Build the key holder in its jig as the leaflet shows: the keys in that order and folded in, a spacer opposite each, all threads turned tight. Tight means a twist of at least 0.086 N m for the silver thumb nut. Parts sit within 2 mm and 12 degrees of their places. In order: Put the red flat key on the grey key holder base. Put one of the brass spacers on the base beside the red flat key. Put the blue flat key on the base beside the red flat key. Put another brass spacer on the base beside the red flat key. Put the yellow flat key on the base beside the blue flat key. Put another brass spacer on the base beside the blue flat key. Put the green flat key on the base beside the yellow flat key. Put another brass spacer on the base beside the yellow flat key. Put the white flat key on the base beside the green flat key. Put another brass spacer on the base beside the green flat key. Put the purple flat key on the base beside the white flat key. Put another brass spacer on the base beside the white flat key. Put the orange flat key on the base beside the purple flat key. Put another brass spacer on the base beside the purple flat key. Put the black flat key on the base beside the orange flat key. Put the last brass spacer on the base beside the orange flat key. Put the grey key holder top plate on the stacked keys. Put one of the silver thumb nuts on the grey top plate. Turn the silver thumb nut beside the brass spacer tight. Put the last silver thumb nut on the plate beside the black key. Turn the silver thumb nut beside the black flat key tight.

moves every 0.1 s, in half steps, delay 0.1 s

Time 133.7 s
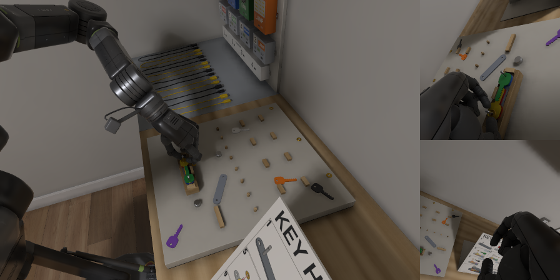C545 R457492312500600499600500500011t518529606i517565608m506544574r490540566l479539560e443472239 L471620355500600500411500545007t517469606i518438608m507456568r490459560l478460554e409555431

L499482497m500500506r500501505
L501460498m500501504l500500502e502478507
L504442501m500500502r500499503e501468511
L508440507500502500500m500500501
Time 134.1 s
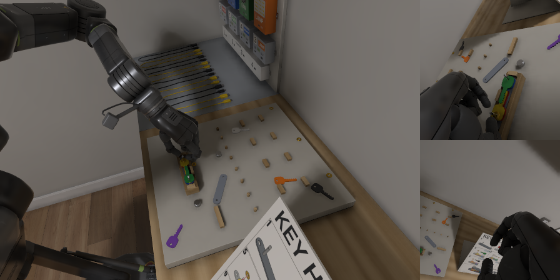C545 R457493312500600499600500500011t518529606i517565608m506544574r490540566l479539560e443473239 L472614355500600500411500545007t517469606i518438608m507457573r490460565l478460557e410552432

L531458528500508500500r500500501l501500501
L556480551500516500500
L589496580500524500500l500500501
L609504595500528500500
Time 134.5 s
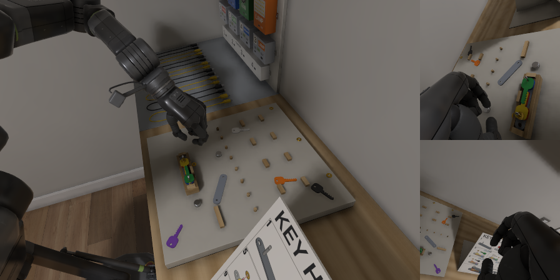C545 R457492312500600499600500500011t518529606i517565608m506544574r490540566l479539560e443472239 L481609364499600500415499553007t517469606i518438608m507456574r490460566l479460558e409547434

L615524601500530500500l500501501
L609548595500530500500
L584560574501524498500
L557556549501516498500
